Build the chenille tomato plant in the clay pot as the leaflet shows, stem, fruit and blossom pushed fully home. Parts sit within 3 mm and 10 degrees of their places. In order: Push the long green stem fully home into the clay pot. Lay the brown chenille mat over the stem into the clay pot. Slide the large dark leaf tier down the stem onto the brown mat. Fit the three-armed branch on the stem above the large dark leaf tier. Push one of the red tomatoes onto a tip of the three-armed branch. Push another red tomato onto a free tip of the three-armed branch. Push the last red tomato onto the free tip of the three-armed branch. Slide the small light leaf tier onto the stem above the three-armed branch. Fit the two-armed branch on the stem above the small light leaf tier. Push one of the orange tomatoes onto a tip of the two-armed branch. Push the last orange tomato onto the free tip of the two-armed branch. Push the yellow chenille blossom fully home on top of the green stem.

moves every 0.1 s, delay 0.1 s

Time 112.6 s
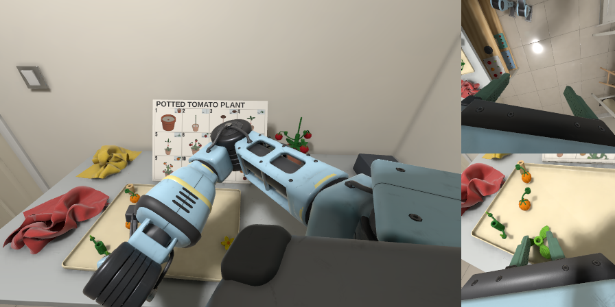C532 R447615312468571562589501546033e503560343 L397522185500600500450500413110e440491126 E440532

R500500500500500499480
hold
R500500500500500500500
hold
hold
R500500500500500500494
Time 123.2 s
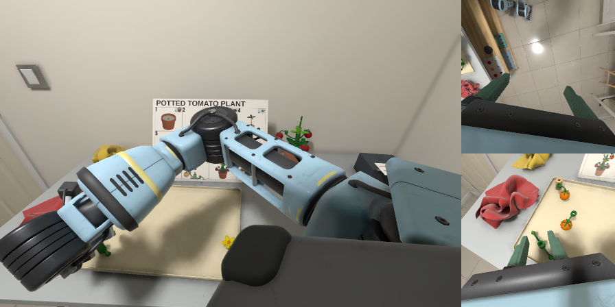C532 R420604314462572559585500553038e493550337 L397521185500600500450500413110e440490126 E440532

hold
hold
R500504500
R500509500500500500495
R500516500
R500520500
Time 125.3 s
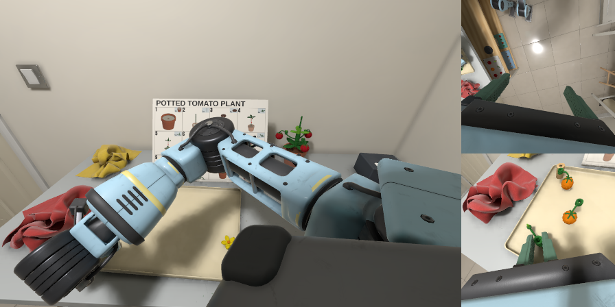C532 R420613314462571559585501553017e492556336 L397521185500600500450500413110e440490126 E440532

R502487501
R512479505499500499500
R523474510498500498500e521482515
R534472515496499498500e535480522
R541473518495499497500
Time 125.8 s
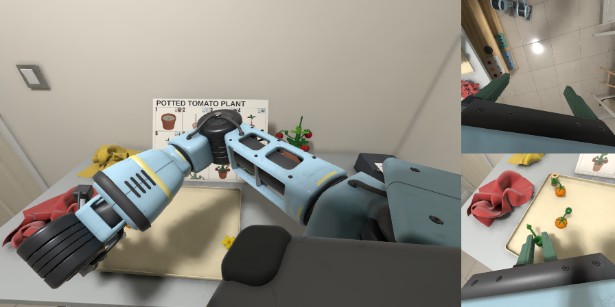C532 R425605316463573558584500554017e497551340 L397521185500600500450500413110e440490126 E440532

R544474519494499496500
R544475519494499495500
R545475520494499496500
R545476521494499496500
R545476522495499496500
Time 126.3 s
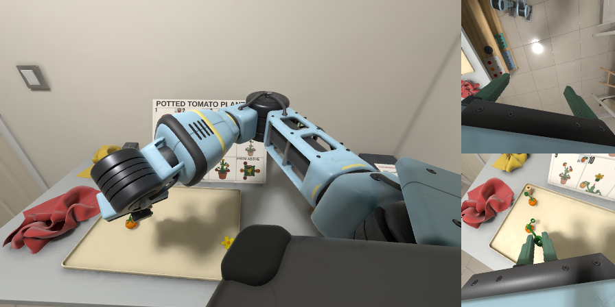C532 R448591326466580549583501556017e524545352 L397521185500600500450500413110e440491126 E440532

R545476522496499496500e557494504
R545477522497499497500e558496500
R545478523498499498500
R544479525498499498500
R544481526498499498500
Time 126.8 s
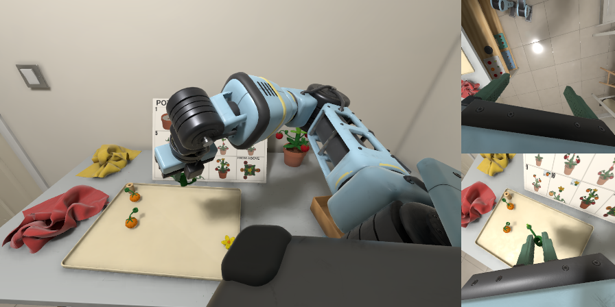C532 R470579337469585543582501558017e555543353 L397521185500600500450500413110e440490126 E440532

R544482526498499498500
R544482527498499499500
R544484529499499499500
R544485530
R543487530501499500500
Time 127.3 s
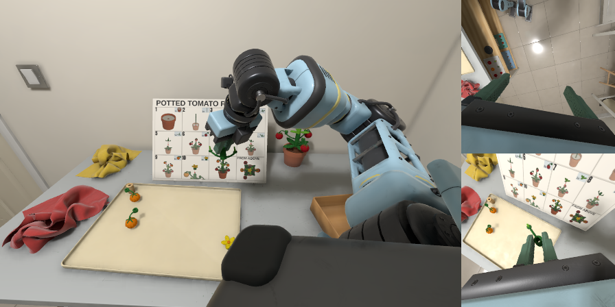C532 R496568353469587539580501560017e582550345 L397521185500600500450500413110e440490126 E440532

R543488531501499501500
R543489532502499501500
R542490534503499501500
R542492535503499501500e519513482
R541494535502499501500e515514485
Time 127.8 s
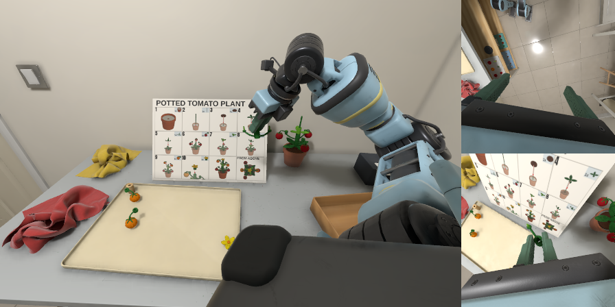C532 R519561370467585541579501562017e599558334 L397521185500600500450500413110e440490126 E440532

R540496536503499502500e514512485
R540496537504499503500e511510487
R540497537505499504500e510511487
R540498538506499505500e508510489
R539499539507499504500e506506492
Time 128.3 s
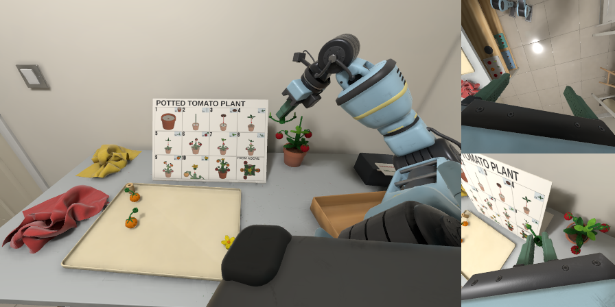C532 R541558390461581545577502564017e606565327 L397521185500600500450500413110e440491126 E440532

R538499538506499504500e503506495
R535499535506499504500e500504499
R530500531505499504500e501499499
R522499523504499503500e503493498
R513499513
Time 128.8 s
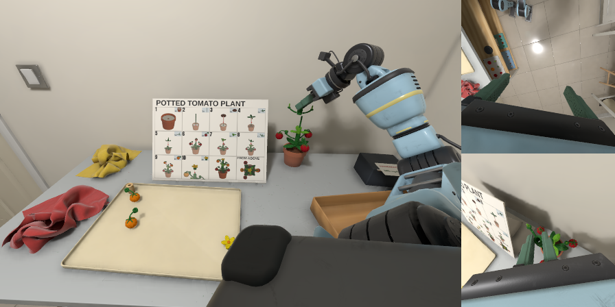C532 R561558410454572552575501566017e607566324 L397521185500600500450500413110e440490126 E440532

R506500506
hold
R499499500
hold
hold
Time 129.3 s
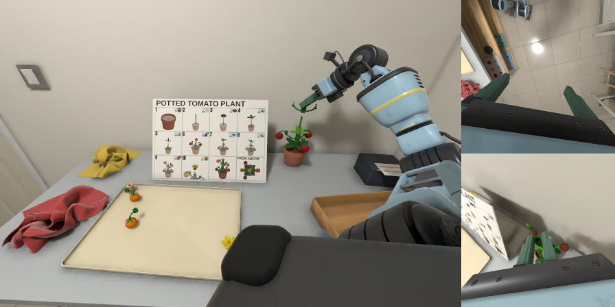C532 R564558414453570553575501566017e608565324 L397521185500600500450500413110e440490126 E440532

hold
R499504500
R499508500
R500511500
R500512500
R500513500
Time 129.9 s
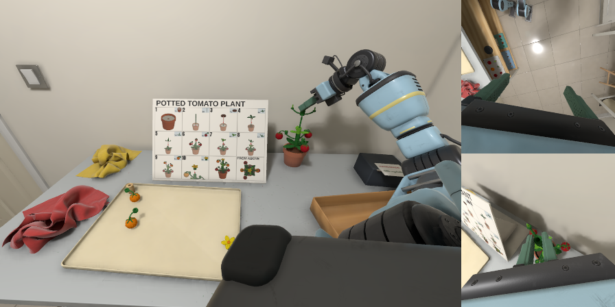C532 R564561414453570553575501566017e609566323 L397521185500600500450500413110e440490126 E440532

R500514499
R500517500
R500520500
R500517500e502509494
R500512500
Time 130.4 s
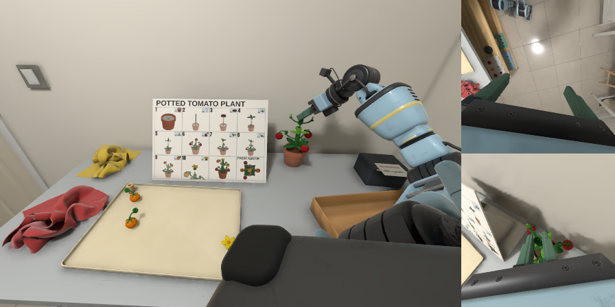C532 R564570414453570553575501566017e611568320 L397521185500600500450500413110e440490126 E440532

hold
R500502500
hold
hold
R500500500501501500515
hold
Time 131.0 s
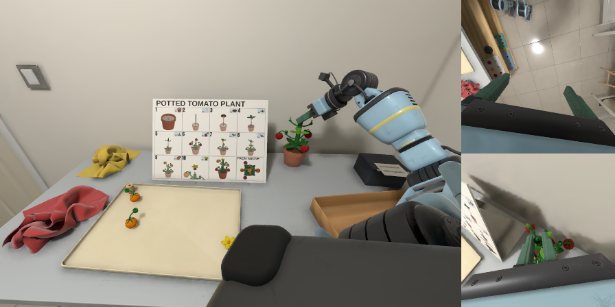C532 R564572414453570553575501566017e611570319 L397521185500600500450500413110e440490126 E440532

R500500500500500500500
hold
hold
hold
R503496497
R505491492
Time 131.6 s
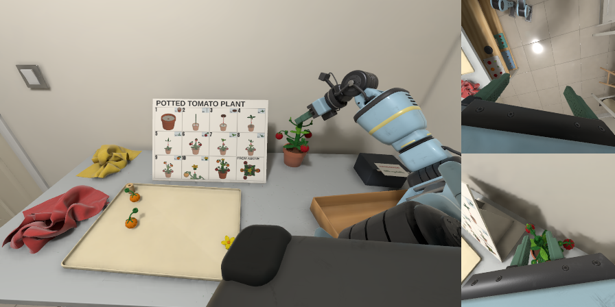C532 R564572414453570554576500566032e611570319 L397521185500600500450500413110e440490126 E440532

R502484484
R495479477499499500500
R478482473499497499500e501499499
R461489473498496499500e497499505
R451494476498495499500e495495509
